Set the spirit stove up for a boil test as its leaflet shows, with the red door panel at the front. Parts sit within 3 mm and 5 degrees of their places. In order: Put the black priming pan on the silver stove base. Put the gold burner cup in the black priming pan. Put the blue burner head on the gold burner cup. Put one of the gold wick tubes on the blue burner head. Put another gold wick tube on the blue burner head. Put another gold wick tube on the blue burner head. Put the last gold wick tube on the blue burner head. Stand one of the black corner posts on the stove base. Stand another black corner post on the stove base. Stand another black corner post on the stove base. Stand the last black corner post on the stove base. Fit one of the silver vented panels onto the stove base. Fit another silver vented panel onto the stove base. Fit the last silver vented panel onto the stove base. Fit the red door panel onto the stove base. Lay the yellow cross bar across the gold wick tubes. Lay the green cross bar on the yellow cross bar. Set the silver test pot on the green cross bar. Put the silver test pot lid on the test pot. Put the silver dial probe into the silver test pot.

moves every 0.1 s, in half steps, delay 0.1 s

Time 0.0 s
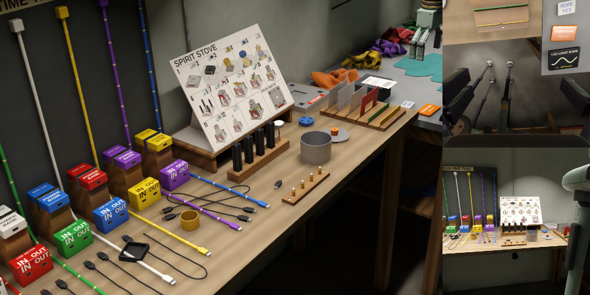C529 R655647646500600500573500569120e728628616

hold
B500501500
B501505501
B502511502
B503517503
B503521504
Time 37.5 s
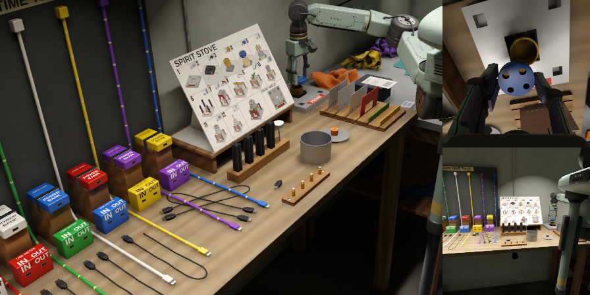C529 R561682706501600498581500558052e647639683

R494524528502502501500
R497516510
hold
hold
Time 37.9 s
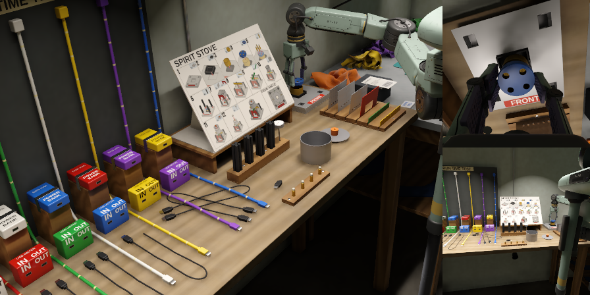C529 R560687711500600499582500557052e644642684

hold
R498502499501500498500
R498506499
R498508499501500498500
R500508500501500498500
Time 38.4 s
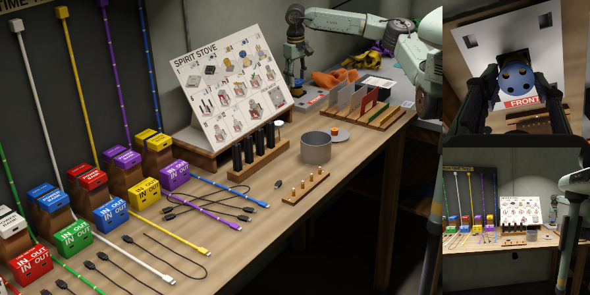C529 R560687711501600500582499557052e644642684

R500514500
R500518500
R500514500
hold
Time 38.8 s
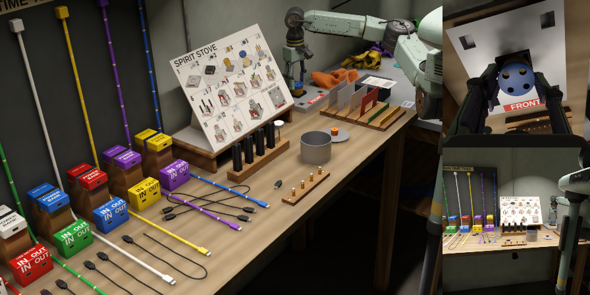C529 R559690711502600501582498557052e644643684

hold
R501502498500500500500
R501502498500500500516
hold
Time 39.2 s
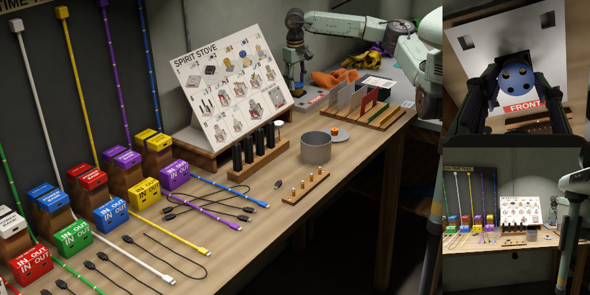C529 R559690711502600501582498557052e644643684

hold
hold
hold
hold
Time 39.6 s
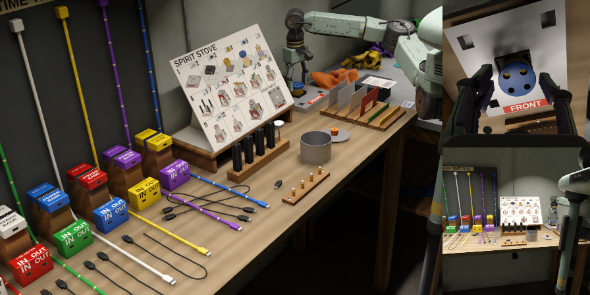C529 R560691711502600501582498557068e644643684

R500492500
R499476502
R504466488
R513468462502498501500
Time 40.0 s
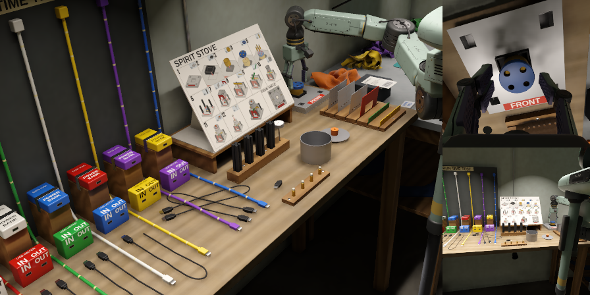C529 R560688711502600501582498557068e644642684

R525466434503494502460
R532458409505492504460
R535454391505492504460
R531456383502492504461
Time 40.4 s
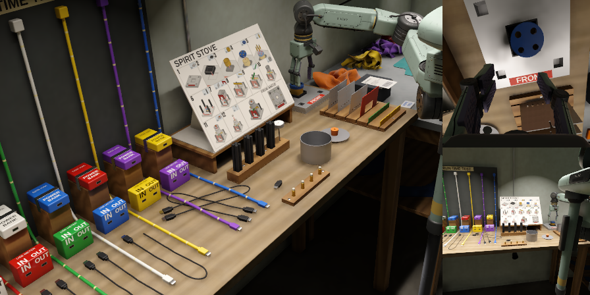C529 R565679695499600504580498560059e652638683

R527460378502492504500
R522464374502492504500
R518470370502492504500
R510476367500492503500e491464486
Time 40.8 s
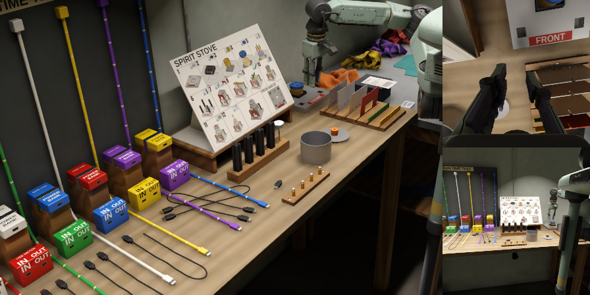C529 R570671669495600507576499565025e659632680

R503484367502492501500
R497490368502492501500e454478495
R492498368500492503500e432496501
R488506366499492504500e412504501
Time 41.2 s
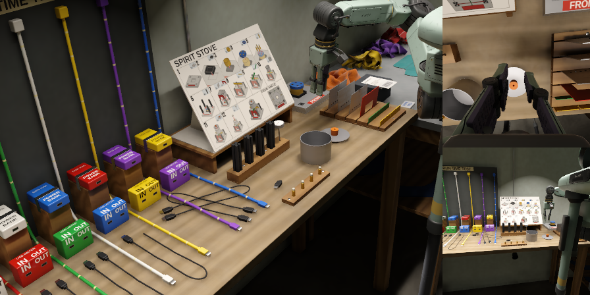C529 R570668641493599510572498569024e655625678

R484512365500494503500e395502493
R482516368500494503500e385500483
R478522370500494503500e376500472
R476528369500494503500e361512462
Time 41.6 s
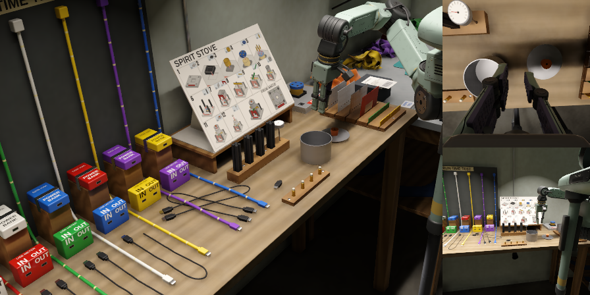C529 R567671614490599511569499572024e634624676

R474534372500496503500e366510449
R474540372500496503500e364520438
R475546381500496503500e379518431
R478552393498496503500e399518428
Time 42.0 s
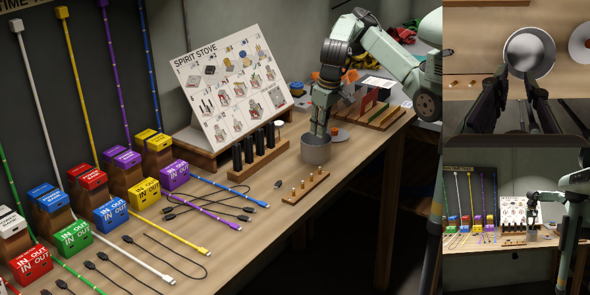C529 R561679587488599512567499574024e605626665

R482554421e421534445
R489550454499498502500e445546471
R495536484
R498516496
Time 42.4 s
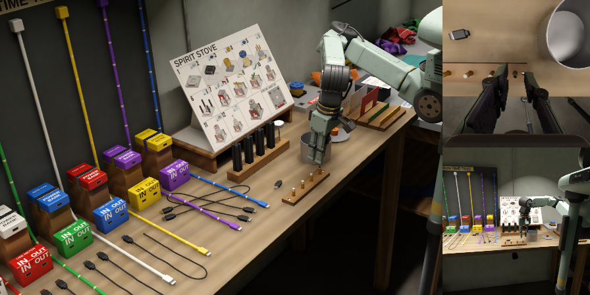C529 R558689573487598512566499575024e587632654

hold
hold
hold
R499512502
R499524502
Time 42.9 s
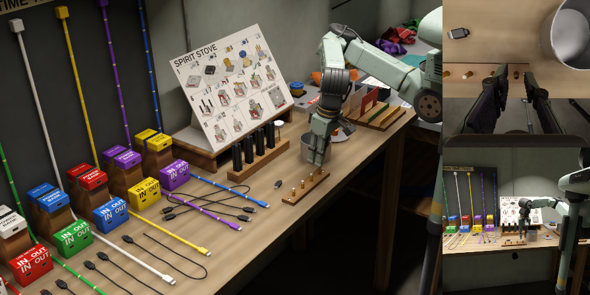C529 R558691573487598512565500576024e586633653

R499530502
R499526502
R499522502
R500518500500500500484
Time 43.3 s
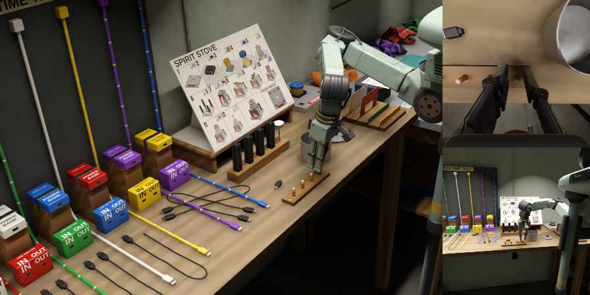C529 R558696573487598512565500576024e585636654

R500512500
R500508500
hold
hold
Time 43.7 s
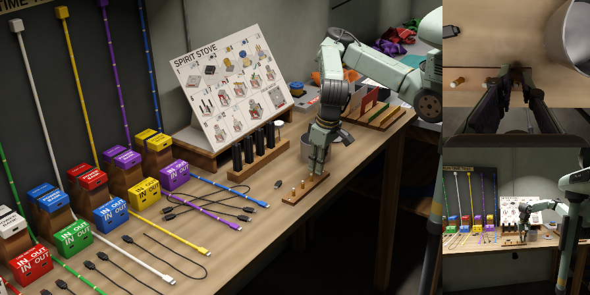C529 R558699573487598512565500576011e585637654

hold
hold
R500500500500500500497
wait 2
R500478500
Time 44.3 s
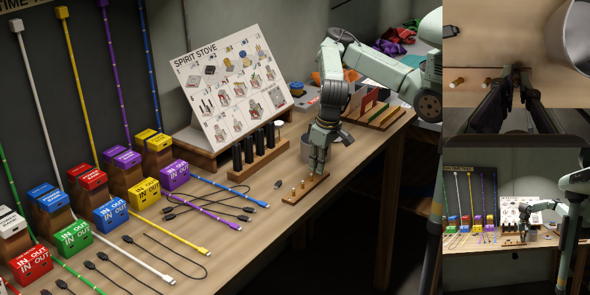C529 R558699573487598512565500576008e585637654

R500452503500502500500
R502426521500506500500
R502412544500510500500
R504416578500518500500
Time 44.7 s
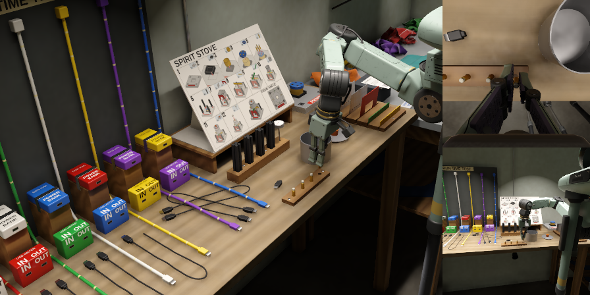C529 R558690574487598512567500574008e588633655

R504430604500526500500
R507450620500530500500
R509464627501530498500
R510478630501530498500
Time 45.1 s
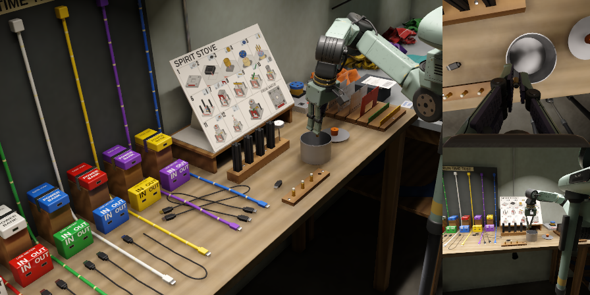C529 R559676591488598513576501564008e604630667

R508486632501530498500e605498547
R508492636503530500500e609494538
R510496633503528500500e597506531
R509502634500528500500e598496519
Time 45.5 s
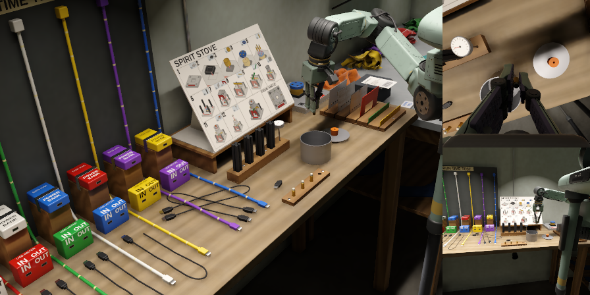C529 R561671619492599515589500546008e626631677

R508506632500528500500e590488510
R509508634503530500500
R507510630503528500500
R504514634502530501500
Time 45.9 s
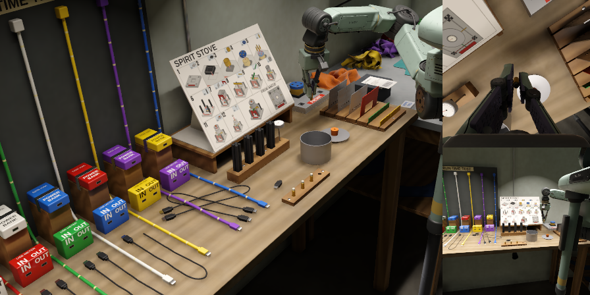C529 R564672651496599516597500524008e644631681

R503516632502530501500
R501518631503532500500
R498518629503534500500
R496518628502536501500
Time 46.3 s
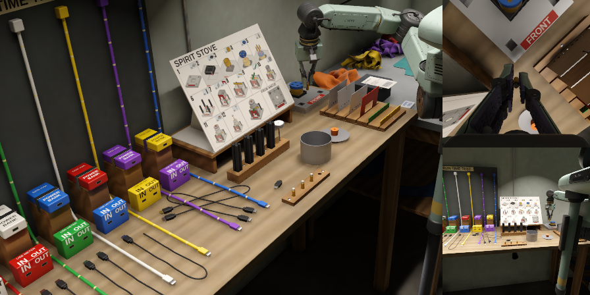C529 R565675679500599517600500502008e652635682

R496518628502536501500
R496518612503530500500
R494516588503524500500
R495518554502516501500
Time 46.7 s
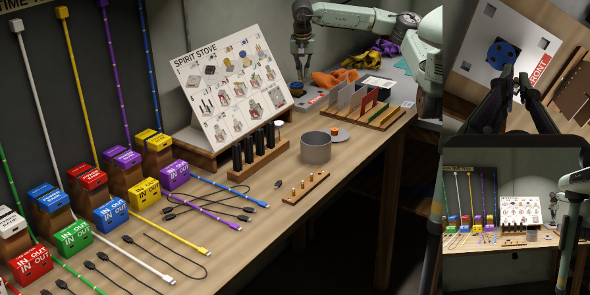C529 R565678703504599516598499479008e649637683

R496518525502508501500
R497514508
hold
hold
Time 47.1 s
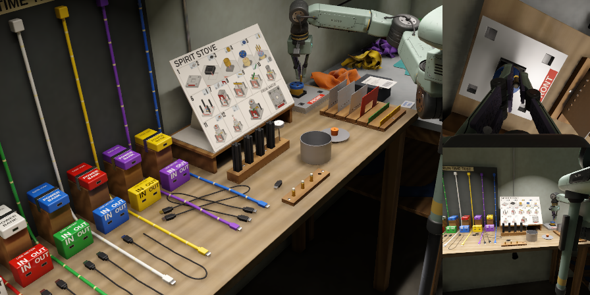C529 R564682713506599516595500469008e647639684

hold
R500502500
R500506500
R500512500
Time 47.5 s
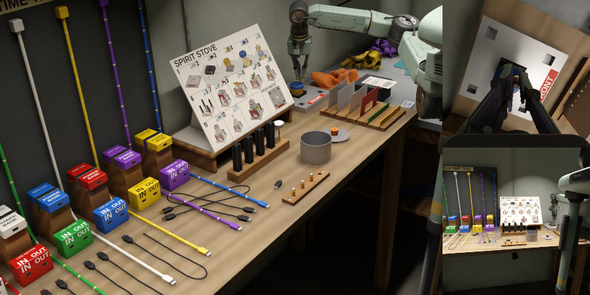C529 R564682713505598516595500470008e648639684

R500514500
hold
R500504500
hold
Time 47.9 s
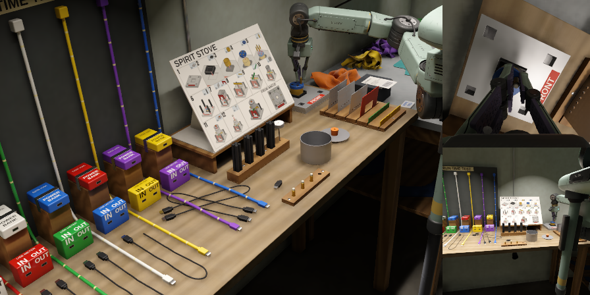C529 R564684713505598517595500470008e648640684

hold
R500506500
R500512500
R500510500
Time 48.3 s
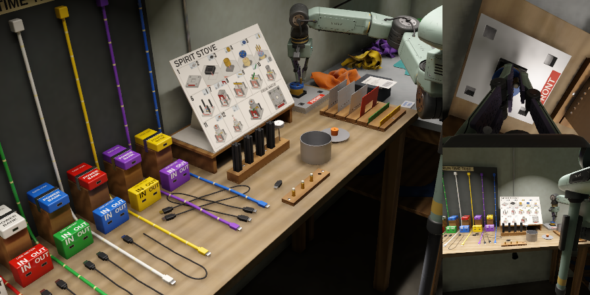C529 R564685713505598516595500470008e648641684

hold
hold
R500500500500500500507
hold
hold
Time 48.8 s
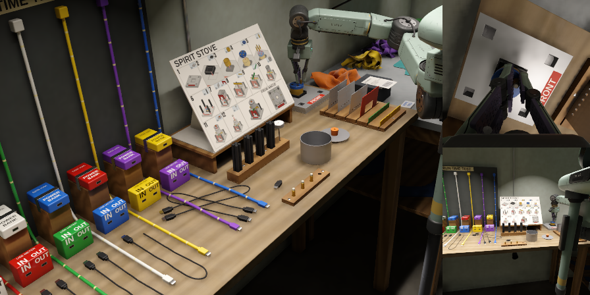C529 R564686713505598516595500470008e648641684

hold
R500498500
R500482500
R501468496
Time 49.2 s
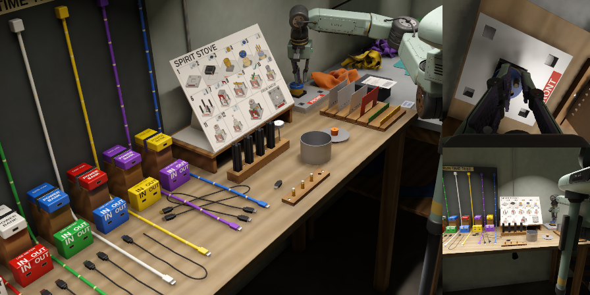C529 R564686713505598516595500470015e648641684

R506468479
R510476457500500500509
R517476428500498500500
R521474403500496500500
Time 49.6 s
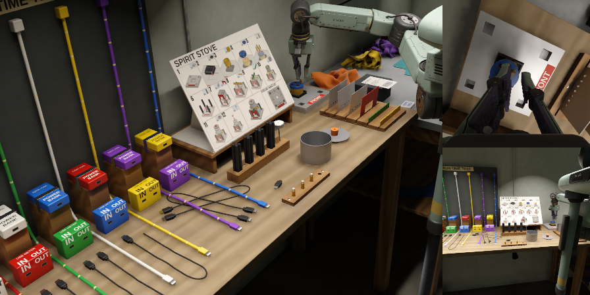C529 R565681710505598517595500470015e649638683

R518474386500494500500
R516476376
R508480373498496499500
R502484371498494499500
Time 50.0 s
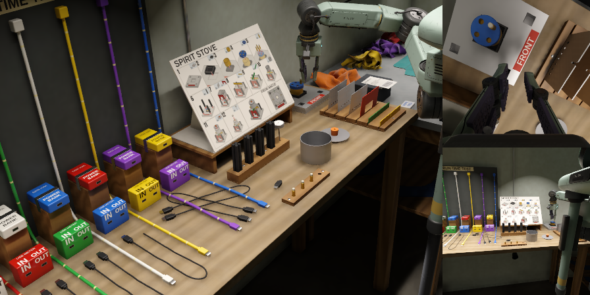C529 R569675685504598518596501473024e654633681

R491492373
R484498372497496500500
R475504374497496500500
R474506372498496499500
